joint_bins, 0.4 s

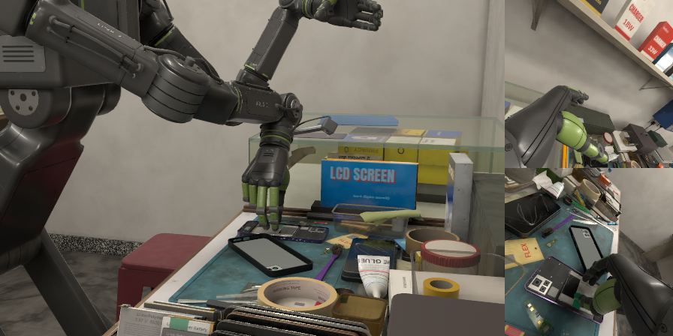R joints 59 -12 -89 58 49 -115 163, 421 31 31, 1 0 -100, -4 -100 0, 25, tips 15 27 124, 23 67 126, 6 67 125, -10 40 66, -21 39 60. L joints 35 19 23 111 65 -89 48, 519 242 417, 22 -92 -32, -97 -21 -8, 96, tips 15 12 123, 21 -106 124, 4 -106 125, -13 -107 122, -28 -104 102. Torso joints 449. Base. Camera 690 -953 349, -29 93 -21, 95 30 -1

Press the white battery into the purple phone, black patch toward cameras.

127 128 127 126 127 130 127 70 128 128 128 128 128 128 128 128 128 128 128 128 128 128 128 128 128 128 128 128 128 128 255 128 128 128 128 128 128 128 128 128 128 128 128 128 128 128 128 128 128 128
